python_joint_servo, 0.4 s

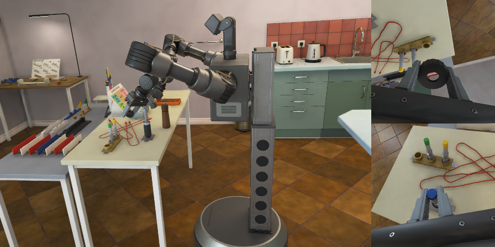R joints 112 12 -105 123 -61 -29 -12, 522 6 191, 58 36 -73, 53 -85 0, 16. L joints 125 36 -113 134 -71 -19 157, 528 226 221, 61 -5 -79, 40 88 26, 47. Torso joints 645. Base. Camera -52 1531 682, 21 -91 -35, -98 -20 -6
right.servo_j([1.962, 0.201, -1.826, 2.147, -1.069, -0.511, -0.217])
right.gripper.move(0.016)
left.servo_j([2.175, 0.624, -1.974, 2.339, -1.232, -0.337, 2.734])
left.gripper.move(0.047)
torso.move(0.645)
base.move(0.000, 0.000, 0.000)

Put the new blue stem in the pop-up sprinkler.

right.servo_j([1.864, 0.187, -1.871, 2.133, -1.045, -0.619, -0.253])
right.gripper.move(0.000)
left.gripper.move(0.037)
